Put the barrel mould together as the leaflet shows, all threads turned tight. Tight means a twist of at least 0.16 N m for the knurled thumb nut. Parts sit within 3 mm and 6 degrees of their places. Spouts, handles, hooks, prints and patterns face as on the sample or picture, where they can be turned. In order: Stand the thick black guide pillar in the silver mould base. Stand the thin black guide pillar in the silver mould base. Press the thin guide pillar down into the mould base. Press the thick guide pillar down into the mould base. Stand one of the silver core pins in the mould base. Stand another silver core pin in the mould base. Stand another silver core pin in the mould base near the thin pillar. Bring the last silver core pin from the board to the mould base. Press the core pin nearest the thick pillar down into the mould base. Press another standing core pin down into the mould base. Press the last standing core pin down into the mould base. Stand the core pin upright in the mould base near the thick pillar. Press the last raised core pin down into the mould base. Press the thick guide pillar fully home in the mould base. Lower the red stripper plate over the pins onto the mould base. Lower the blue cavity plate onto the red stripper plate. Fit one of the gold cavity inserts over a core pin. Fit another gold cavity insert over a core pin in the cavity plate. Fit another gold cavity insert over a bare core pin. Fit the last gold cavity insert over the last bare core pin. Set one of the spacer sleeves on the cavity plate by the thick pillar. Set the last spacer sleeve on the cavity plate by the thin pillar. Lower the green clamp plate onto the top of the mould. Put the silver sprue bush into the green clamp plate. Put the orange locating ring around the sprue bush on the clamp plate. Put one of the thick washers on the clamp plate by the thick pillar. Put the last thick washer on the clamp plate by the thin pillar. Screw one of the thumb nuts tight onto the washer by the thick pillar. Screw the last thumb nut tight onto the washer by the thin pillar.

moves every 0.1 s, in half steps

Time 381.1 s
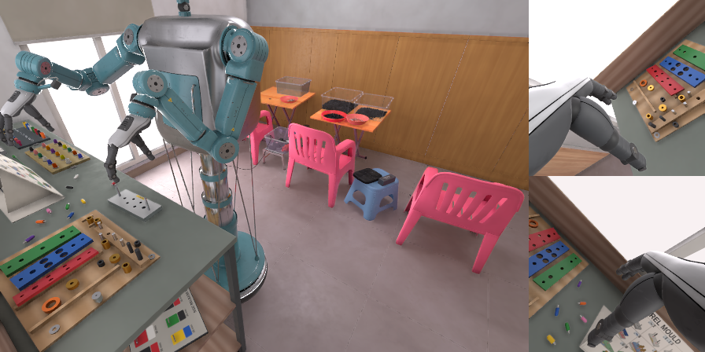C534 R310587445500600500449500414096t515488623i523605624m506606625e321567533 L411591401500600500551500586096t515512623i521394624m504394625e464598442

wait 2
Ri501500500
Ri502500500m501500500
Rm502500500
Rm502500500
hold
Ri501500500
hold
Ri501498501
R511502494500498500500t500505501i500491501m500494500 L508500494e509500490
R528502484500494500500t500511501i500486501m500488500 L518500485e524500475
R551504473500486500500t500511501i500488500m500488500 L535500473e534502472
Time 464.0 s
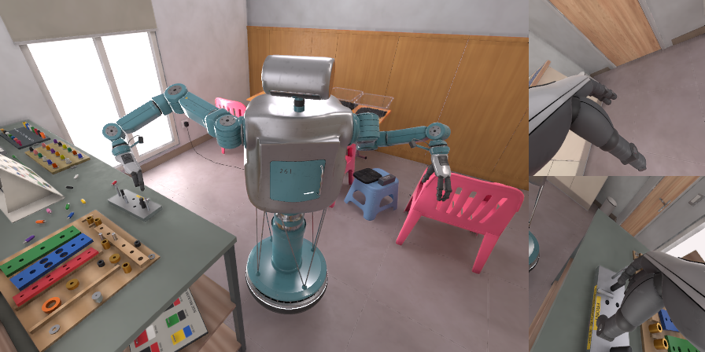C534 R377649458503600495562494421037t516510617i516580613m506543574e413580513 L664656457500600500497500600096t515512623i521394624m504394625e618635524

R523502481505464503500t500510489i501490494
R523502481505466503500t501511496i501491499
R523502481504470505500t501511499i501495500
R517500489503482503500t502511499i501495500
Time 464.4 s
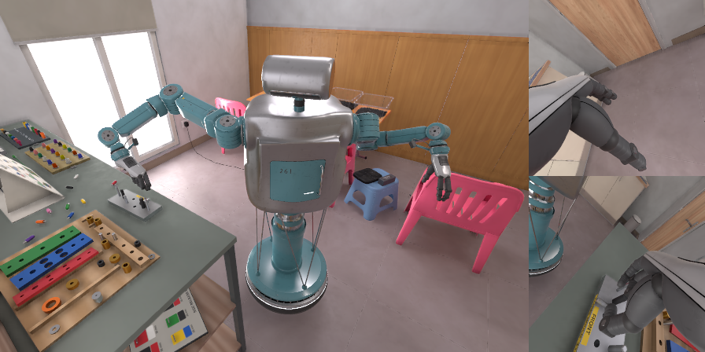C534 R382650454501600500579499439018t517523607i517569608m506543574e410579509 L664656457500600500497500600096t515512623i521394624m504394625e618635524

Rt500503500i500499500
R500500500t499496499i500497499m500500499
Rt499495500i500498500m500501500
Rt500501500i500497500
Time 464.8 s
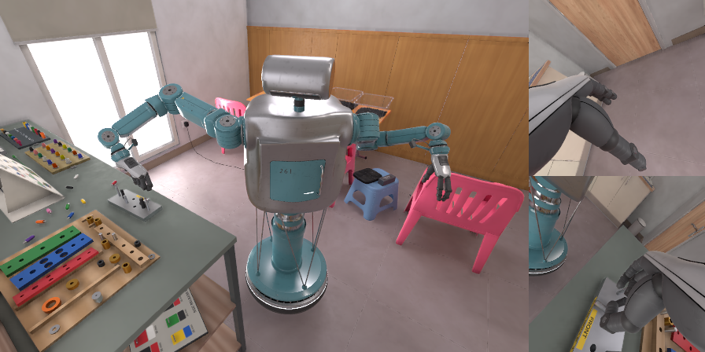C534 R382650453500600500581500441016t516524606i517566607m506543574e410579508 L664656457500600500497500600096t515512623i521394624m504394625e618635524

Rm500500501
Rt501504500
Rt500500499
R500508500t500502499i500497499m500500499
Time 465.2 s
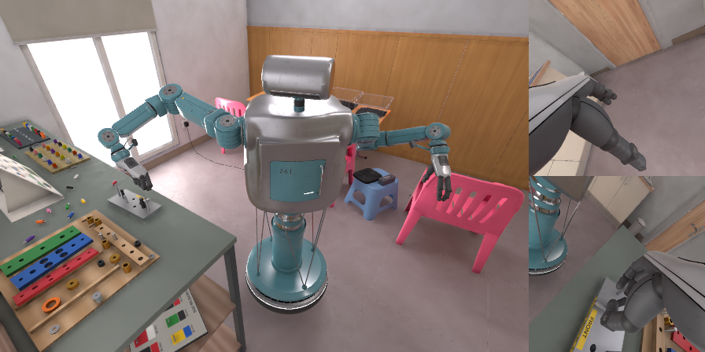C534 R382650453500600500581500441012t517527606i517565608m506543574e410579508 L664656457500600500497500600096t515512623i521394624m504394625e618635524

R500524497t501500500i500499500m500501500
R500536497500502500500t500502500i500498499m500500499
R500540497i500501500m500500501
R500542497
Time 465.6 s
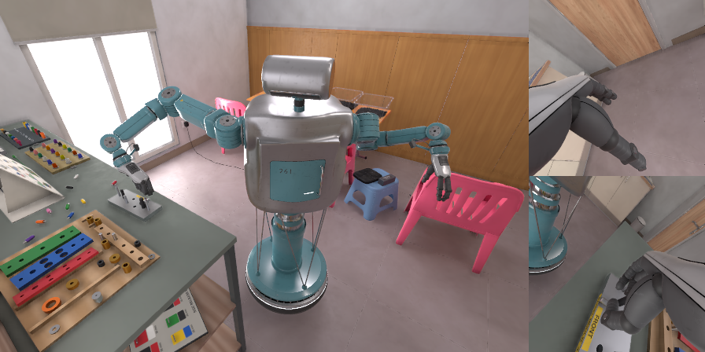C534 R382656453501600500580500441010t517528606i518563607m506543574e408582508 L664656457500600500497500600096t515512623i521394624m504394625e618635524

R500542497t500501500
R499538498
R500528500
R500516500
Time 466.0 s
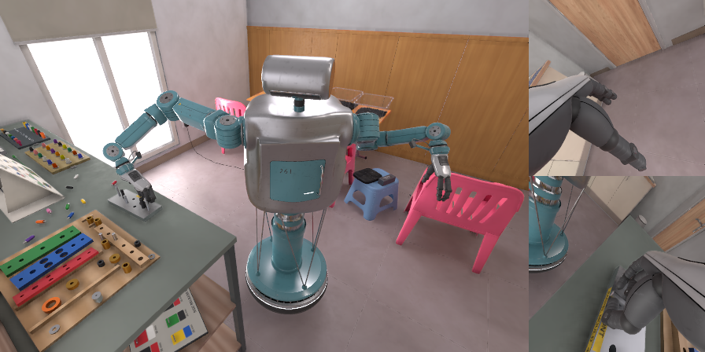C534 R382664453501600500580500441009t517530606i518565607m506543575e407586506 L664656457500600500497500600096t515512623i521394624m504394625e618635524

R500506500
R500502500
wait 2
Rt500505501i500496501
hold
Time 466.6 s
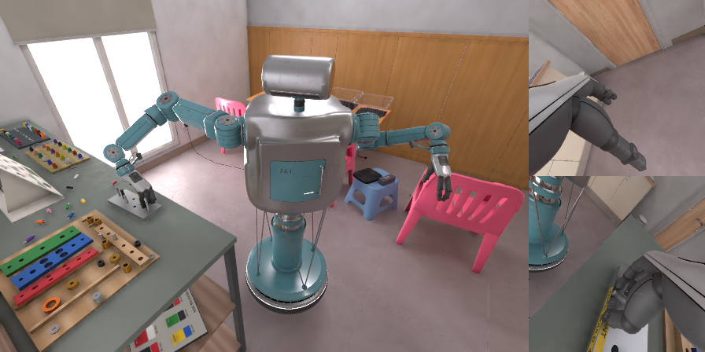C534 R382665452500600500580500441007t517531606i518563608m506543575e407586506 L664656457500600500497500600096t515512623i521394624m504394625e618635524

Rt500504500i500496500
Rt500502500i500495500
Ri500495500
Rt500501500
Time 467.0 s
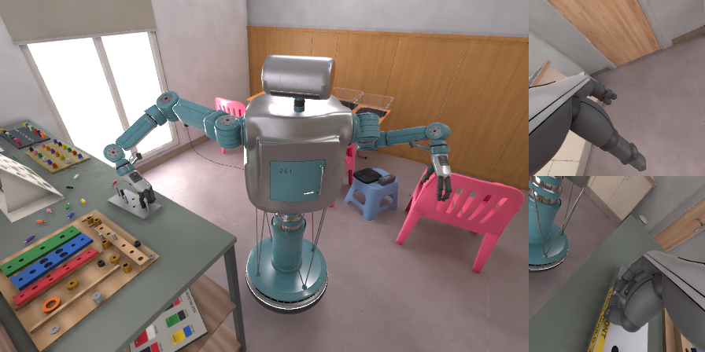C534 R382665452500600500580500441001t517535607i518558608m506543575e407586506 L664656457500600500497500600096t515512623i521394624m504394625e618635524

Rt500502500i500495500
Rt500499499i500499499
Rt501501498i501498498m500500497
Rt501502498
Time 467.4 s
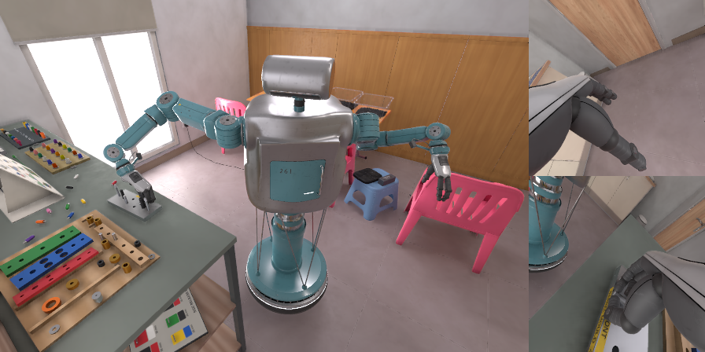C534 R382665453500600500580500441001t517534606i519556607m506543573e407586506 L664656457500600500497500600096t515512623i521394624m504394625e618635524

Rt501504498i501497499m500500497
Rt500503499i500498500m500500497
Rm500500497
Ri500497499m500500497
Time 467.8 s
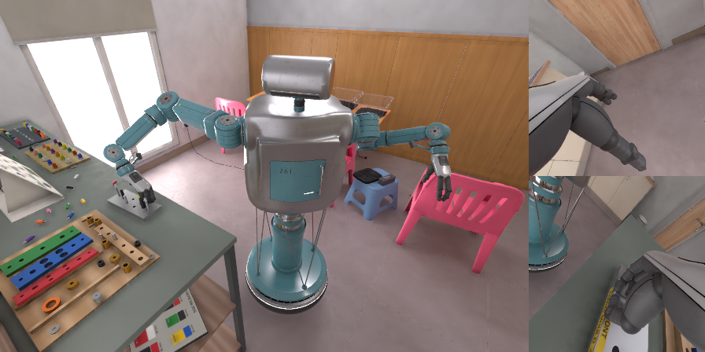C534 R382665453500600500580500441000t517535606i519556607m506543570e407586506 L664656457500600500497500600096t515512623i521394624m504394625e618635524

Rm500500497
R500498500i500497499m500500497
R500496500t500503499m500500497
R500490500e501490502
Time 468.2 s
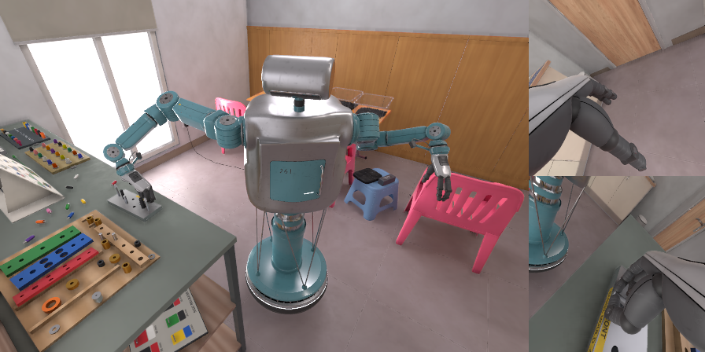C534 R382664453500600500580500441000t517535606i519555607m506543566e407586506 L664656457500600500497500600096t515512623i521394624m504394625e618635524

R500486500e501490502
R500476500t501504499m500501499e505486503
R500462500e508484506
R500448500e512476508
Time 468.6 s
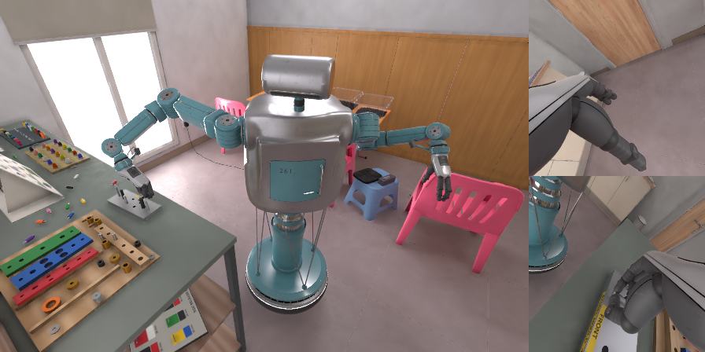C534 R382658452500600500580500441000t518535606i519556608m506544565e408583507 L664656457500600500497500600096t515512623i521394624m504394625e618635524

R500436500e512472508
R500436500e512474508
R500444500e511478507
R500462500
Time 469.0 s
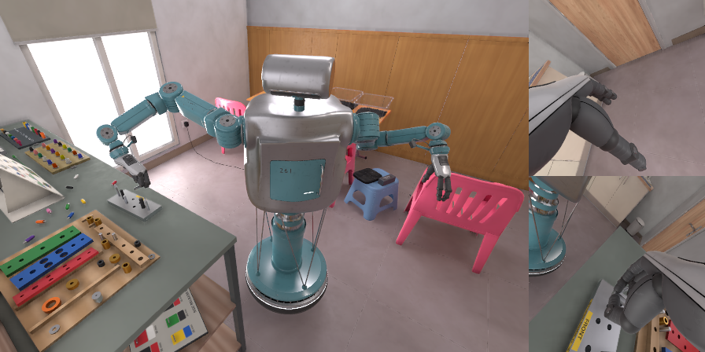C534 R382645453500600500580500441000t518535606i519556608m506544565e410577509 L664656457500600500497500600096t515512623i521394624m504394625e618635524

hold
hold
hold
R500482497503508497500
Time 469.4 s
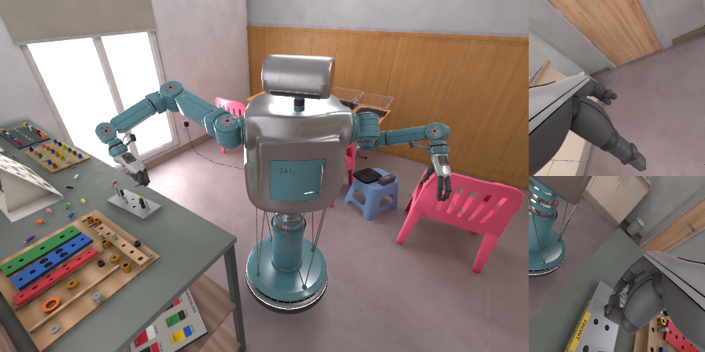C534 R382644452501600500580500440000t518535606i519556608m506544565e410577509 L664656457500600500497500600096t515512623i521394624m504394625e618635524

R502464490506516495500
R502460480509526490500
R501468473514534486500e492500491
R500476466514538483500e488520492
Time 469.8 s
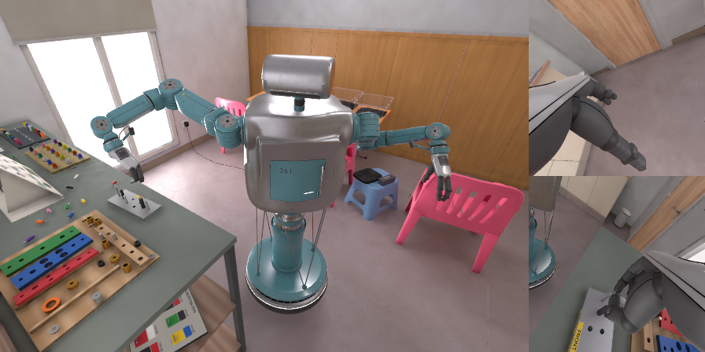C534 R383636448510599508566500425000t518535606i519556608m506544565e410574507 L664656457500600500497500600096t515512623i521394624m504394625e618635524

R501484463513538481500e487520490
R502490462513540481500e487522490
R502496462512540480500e490518491
R502500465509538480500e490514491
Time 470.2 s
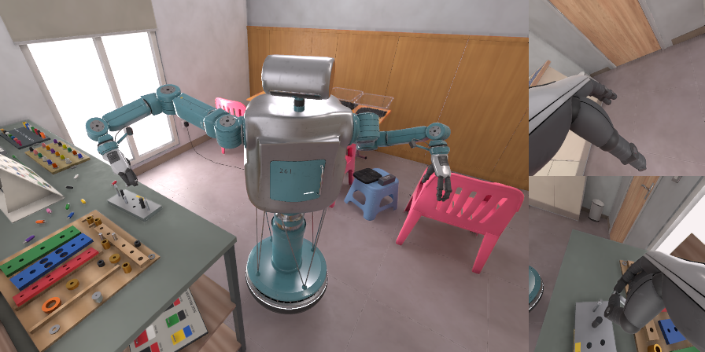C534 R384634441525596512545499411000t518535606i519556608m506544565e407579505 L664656457500600500497500600096t515512623i521394624m504394625e618635524

R503502466508538478500e492520496
R503502466508540478500e493520498
R502502467505540478500e497518500
R502500467502538477500e499524506
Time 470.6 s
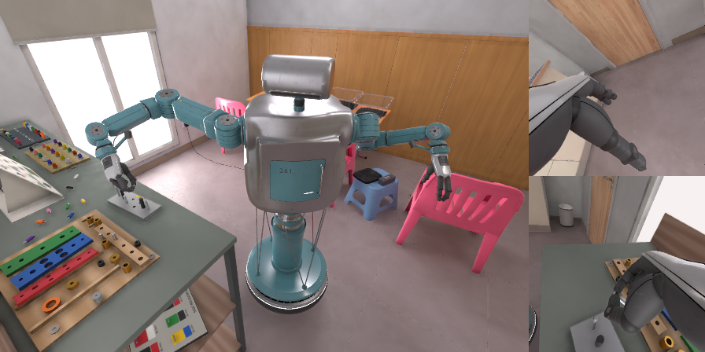C534 R385634433545589506514499401000t518535606i519556608m506544565e406582504 L664656457500600500497500600096t515512623i521394624m504394625e618635524

R503500469502538477500e501532510
R503502472499540477500e503532513
R503504472499540477500e507524515
R503502472498538478500e511522517
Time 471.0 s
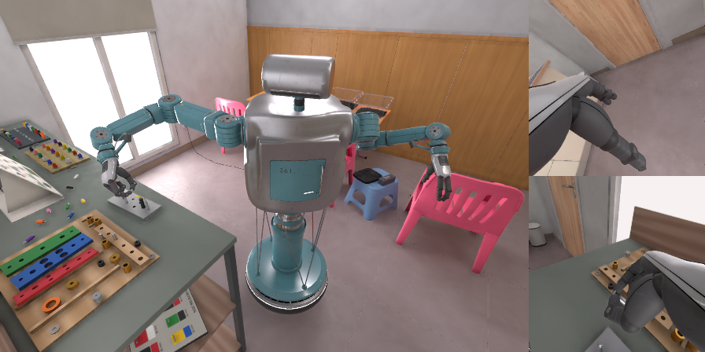C534 R387634426559580491485500401000t518536606i519556608m506544565e406588507 L664656457500600500497500600096t515512623i521394624m504394625e618635524

R504502473495538478500e514524520
R504502473492540478500e515520521
R504502473492540478500e516514523
R505502472491538479500e518524524
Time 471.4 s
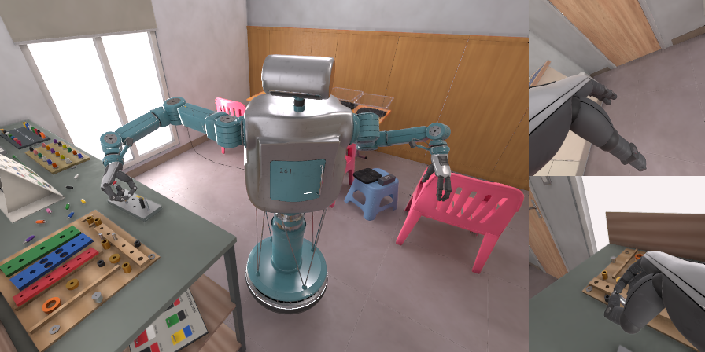C534 R388634419566569469457500410000t518536606i519556608m506544565e409592511 L664656457500600500497500600096t515512623i521394624m504394625e618635524

R505502472489538481500e520530525
R505502472487540482500
R508504472487540482500
R508502472485538482500
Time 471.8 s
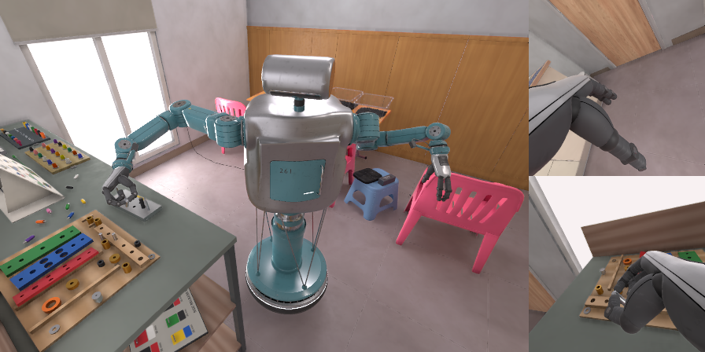C534 R389634412562556445433500425000t518536606i519556608m506544565e414597516 L664656457500600500497500600096t515512623i521394624m504394625e618635524

R507504471483538483500
R508504470483540486500
R510504468481540487500
R509504467483540488500
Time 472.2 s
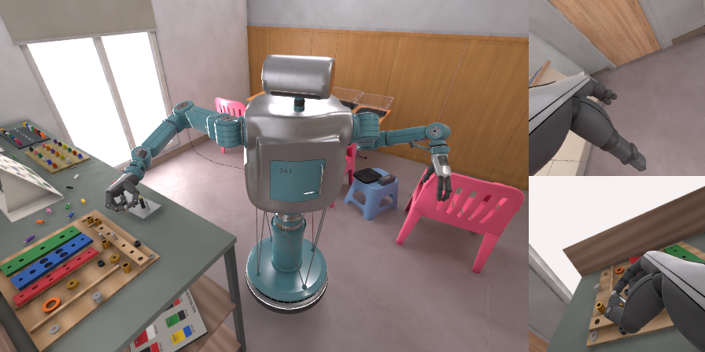C534 R390635405548541422415500448000t518536606i519556608m506544565e417599519 L664656457500600500497500600096t515512623i521394624m504394625e618635524

R509504464481540490500
R512504461480540491500e479496481
R511502460478538492500e462486461
R513502456481532495500e450486443
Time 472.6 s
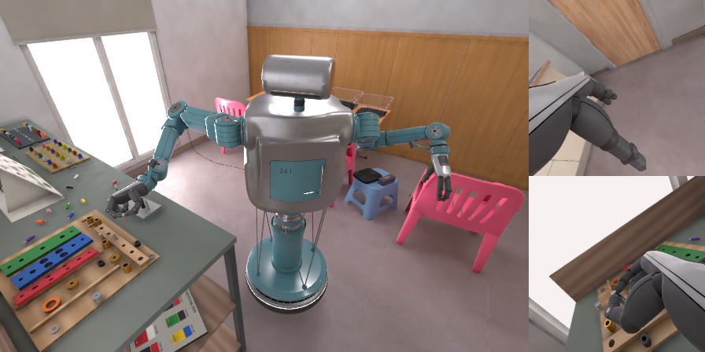C534 R392635397529527408405500470000t518536606i519556608m506544565e412598514 L664656457500600500497500600096t515512623i521394624m504394625e618635524

R512510451485526497500e448504434
R509524448e454520432
R506538451497506500500
R505552465
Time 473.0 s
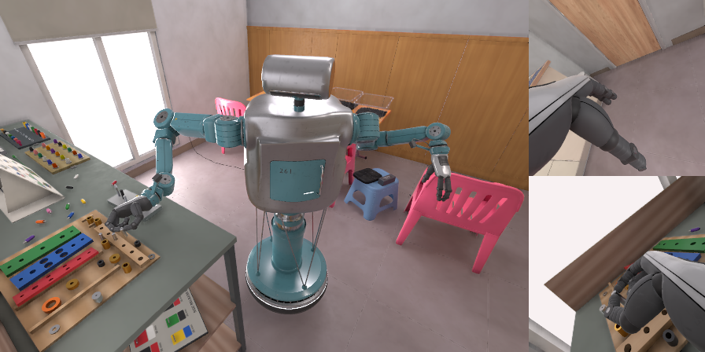C534 R394641385518520404402500482000t518536606i519556608m506544565e403601500 L664656457500600500497500600096t515512623i521394624m504394625e618635524

R502560483e472504445
R501554494e475490448
R502544499e480488454
R500524500
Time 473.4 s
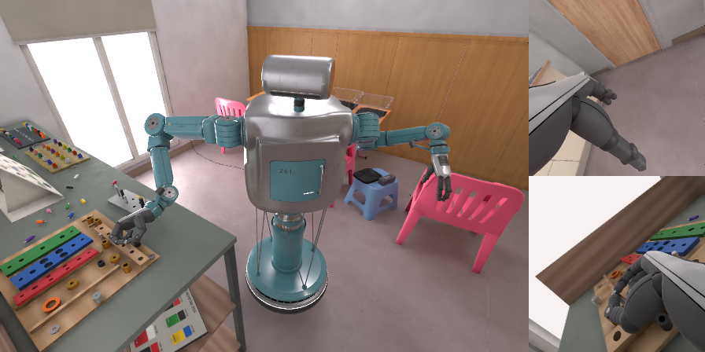C534 R394650384518520404402500482000t518536606i519556608m506544565e398601489 L664656457500600500497500600096t515512623i521394624m504394625e618635524

hold
hold
R500500500
R500502500
R500504500
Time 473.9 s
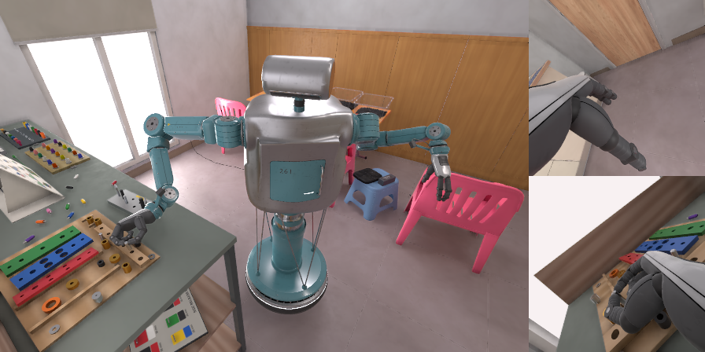C534 R394652384518520404402500482000t518536606i519556608m506544565e397601488 L664656457500600500497500600096t515512623i521394624m504394625e618635524

R498508501e495494488
R498512501e492490478
R500512500e492490478
R500510500e495496481
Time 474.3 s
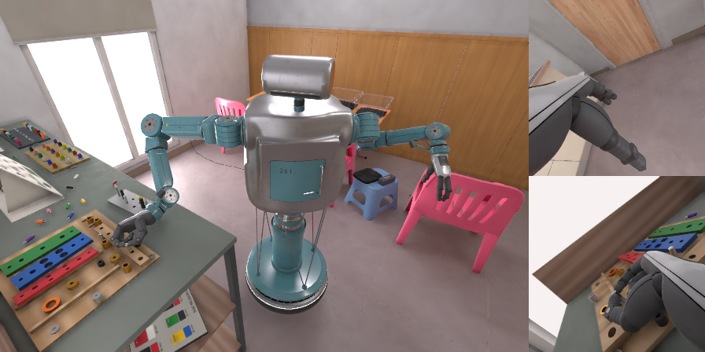C534 R394654384518520404402500482000t518536606i519556608m506544565e396600485 L664656457500600500497500600096t515512623i521394624m504394625e618635524

R500512503e494492484
R500512503e494492484
R498510504e497496490
R498508507e497492490
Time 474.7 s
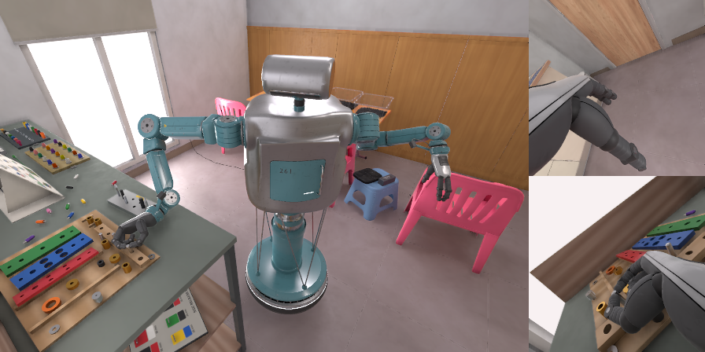C534 R394656385518520404402500482000t518536606i519556608m506544565e395599482 L664656457500600500497500600096t515512623i521394624m504394625e618635524

R499506508e498492494
R499504506e499496496
hold
hold
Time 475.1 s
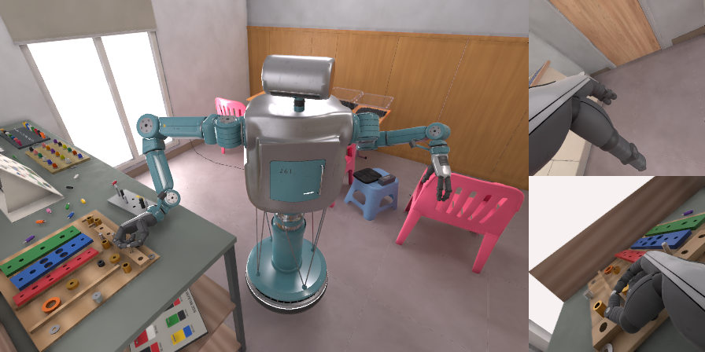C534 R394657386518520404402500482000t518535606i519556608m506544565e395598481 L664656457500600500497500600096t515512623i521394624m504394625e618635524

hold
Rt500502499
Rt500501500i500499500
Rt500499500i500501500e498492494
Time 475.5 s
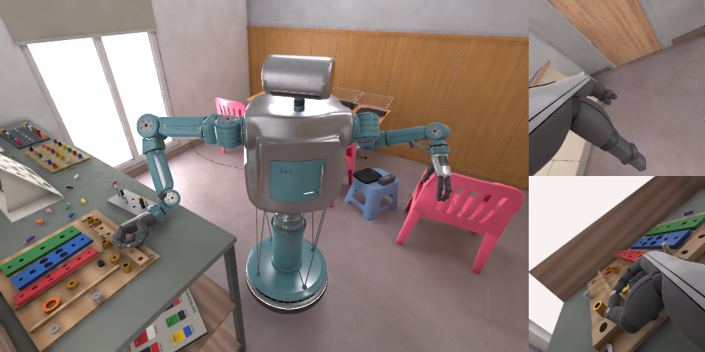C534 R394657386518520404402500482000t518535607i519556608m506544565e395598481 L664656457500600500497500600096t515512623i521394624m504394625e618635524

Rt500499500i500502500
Rt500498500i500502500
Rt500497500i500503500
Rt500494500i499507499m500500501
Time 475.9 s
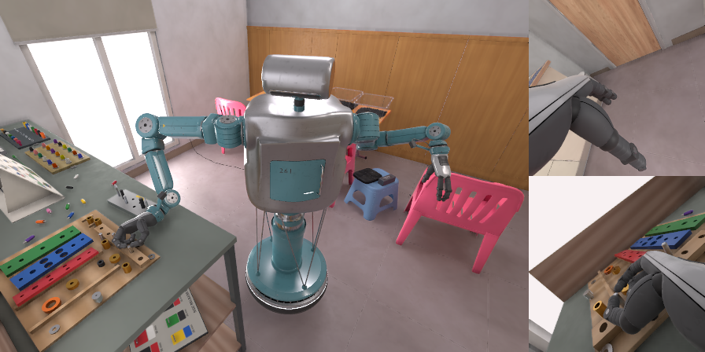C534 R394657386518520404402500482003t518533607i519558608m506544565e394597480 L664656457500600500497500600096t515512623i521394624m504394625e618635524

Rt500492501i499509500m500499505
Rt500495501m500500506
Rt499497499m500500506
Rt500500499m500500505
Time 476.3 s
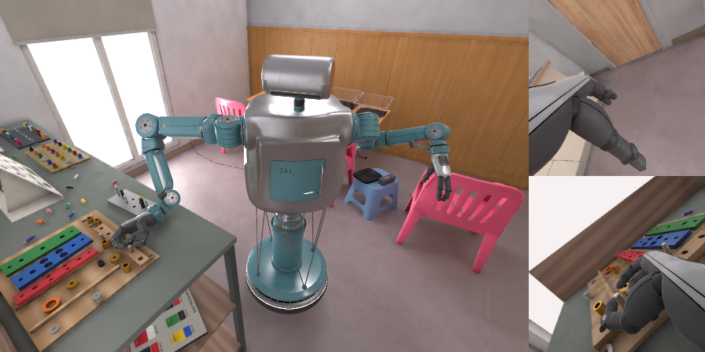C534 R394657386518520404402500482014t517526607i518567608m506544570e394597480 L664656457500600500497500600096t515512623i521394624m504394625e618635524

hold
hold
Rm500500501e498494491
R500496500
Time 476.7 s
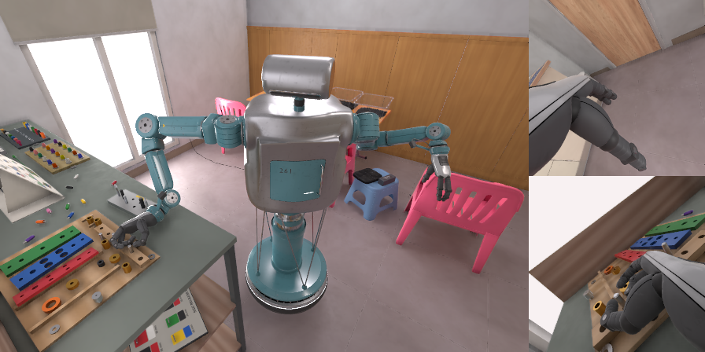C534 R394657386518520404402500482014t517527606i518567608m506544573e394596479 L664656457500600500497500600096t515512623i521394624m504394625e618635524

R500482500e501484507
R500462500e505478522
R500440500e511472545
R500424500e519474560
